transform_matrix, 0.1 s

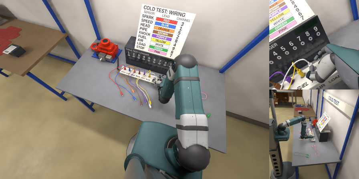R 570 215 70, 50 80 -33, 84 -54 -3, 13, tips 19 27 106, 17 67 108, 6 43 66. Base. Head 21 61. Camera 1 196 840, 45 17 -88, 35 -94 0
matrix: 0.204 0.841 0.502 0.570 0.259 -0.541 0.800 0.215 0.944 -0.033 -0.328 0.070; gripper: 0.013; thumb: 0.019 0.027 0.106; index: 0.017 0.067 0.108; middle: 0.006 0.043 0.066
base: 0.000 0.000 0.000
head: 0.361 1.072

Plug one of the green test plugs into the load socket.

matrix: 0.202 0.833 0.514 0.562 0.279 -0.552 0.785 0.199 0.939 -0.015 -0.344 0.109; thumb: 0.017 0.027 0.106; middle: 0.006 0.043 0.073
